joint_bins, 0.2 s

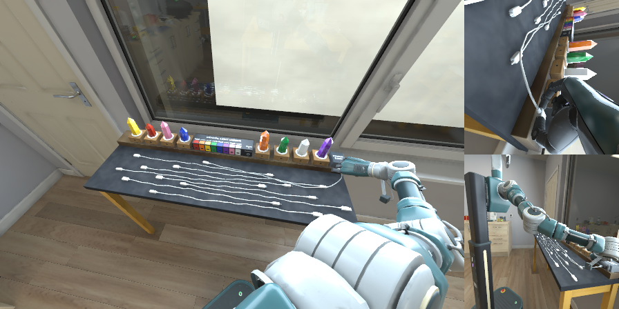R joints -33 51 53 46 114 -68 -144, 215 -741 53, 47 -44 -77, 72 69 4, 5, tips 17 33 107, 21 59 109, 6 45 63, -10 43 56, -22 42 51. Torso joints 774. Base. Head -35 48. Camera 114 -52 694, 55 -38 -75, -57 -82 0

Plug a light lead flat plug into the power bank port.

129 129 128 127 128 128 128 0 128 128 128 128 128 128 128 128 128 128 128 128 128 128 128 128 128 128 128 128 128
